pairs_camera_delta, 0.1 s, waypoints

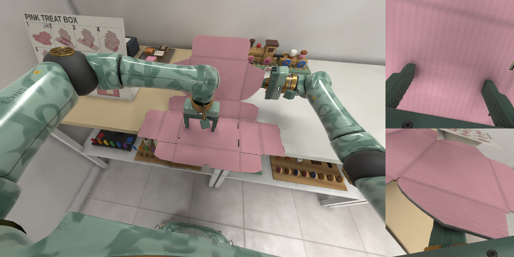R 210 -177 536, -93 -17 34, -17 -61 -77, 0. L 28 -8 537, 0 56 83, -99 -14 9, 89. Base. Head 10 55. Camera 1232, 0 -57 -82

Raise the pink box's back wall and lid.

R: position x=-8 y=+26 z=-56 rotation rx=+0.6 ry=-5.1 rz=-3.4 grip=+1 | L: position x=+0 y=+9 z=+8 rotation rx=+5.7 ry=+0.3 rz=-0.8 grip=+1 | base forward=+0 left=+0 turn_left=-0.1
